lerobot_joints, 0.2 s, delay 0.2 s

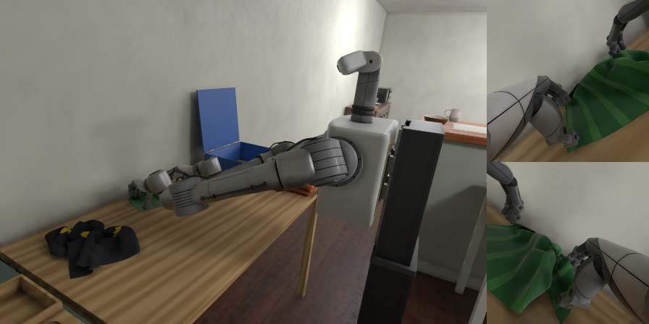R joints 57 30 -74 64 -2 -38 89, 867 -120 813, 44 3 -90, 90 7 44, 63, tips 12 12 134, 25 91 136, 6 91 135, -11 92 132. L joints 62 28 -79 58 12 -25 77, 877 83 811, 36 -10 -93, -89 26 -38, 65, tips 12 -11 134, 25 -92 135, 6 -92 135, -12 -92 132. Torso joints 693. Base. Camera -95 1010 1426, 44 -84 -31, -87 -49 7
{"right_j1.pos": 57.2, "right_j2.pos": 30.1, "right_j3.pos": -74.0, "right_j4.pos": 63.5, "right_j5.pos": -1.8, "right_j6.pos": -37.6, "right_j7.pos": 88.6, "right_grip.pos": 61, "right_thumb_x.pos": 12.2, "right_thumb_y.pos": 11.8, "right_thumb_z.pos": 133.9, "right_index_x.pos": 25.0, "right_index_y.pos": 91.1, "right_index_z.pos": 135.8, "right_middle_x.pos": 6.3, "right_middle_y.pos": 91.4, "right_middle_z.pos": 135.3, "right_ring_x.pos": -11.4, "right_ring_y.pos": 91.9, "right_ring_z.pos": 131.5, "left_j1.pos": 62.1, "left_j2.pos": 28.0, "left_j3.pos": -78.8, "left_j4.pos": 57.6, "left_j5.pos": 11.5, "left_j6.pos": -25.3, "left_j7.pos": 77.0, "left_grip.pos": 63, "left_thumb_x.pos": 12.0, "left_thumb_y.pos": -10.5, "left_thumb_z.pos": 133.9, "left_index_x.pos": 24.9, "left_index_y.pos": -91.5, "left_index_z.pos": 135.4, "left_middle_x.pos": 6.4, "left_middle_y.pos": -91.6, "left_middle_z.pos": 135.4, "left_ring_x.pos": -11.7, "left_ring_y.pos": -92.2, "left_ring_z.pos": 131.7, "t1.pos": 693.0, "forward.pos": 0.0, "left.pos": 0.0, "turn_left.pos": 0.0}

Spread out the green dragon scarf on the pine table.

{"right_j1.pos": 56.6, "right_j2.pos": 30.4, "right_j3.pos": -73.7, "right_j4.pos": 64.2, "right_j5.pos": -2.6, "right_j6.pos": -37.9, "right_j7.pos": 89.0, "right_grip.pos": 65, "right_thumb_x.pos": 11.3, "right_thumb_y.pos": 7.9, "right_thumb_z.pos": 133.8, "right_index_x.pos": 25.0, "right_index_y.pos": 90.7, "right_index_z.pos": 135.8, "right_middle_x.pos": 6.2, "right_middle_y.pos": 91.0, "right_middle_z.pos": 135.3, "right_ring_x.pos": -11.4, "right_ring_y.pos": 91.5, "right_ring_z.pos": 131.5, "left_j1.pos": 61.5, "left_j2.pos": 28.6, "left_j3.pos": -78.5, "left_j4.pos": 58.9, "left_j5.pos": 10.9, "left_j6.pos": -25.8, "left_j7.pos": 77.3, "left_grip.pos": 63, "left_thumb_x.pos": 11.9, "left_thumb_y.pos": -10.4, "left_thumb_z.pos": 134.0, "left_index_x.pos": 24.9, "left_index_y.pos": -91.7, "left_index_z.pos": 135.4, "left_middle_x.pos": 6.4, "left_middle_y.pos": -91.9, "left_middle_z.pos": 135.4, "left_ring_x.pos": -11.6, "left_ring_y.pos": -92.3, "left_ring_z.pos": 131.7, "t1.pos": 692.5, "forward.pos": 0.0, "left.pos": 0.2, "turn_left.pos": 0.0}
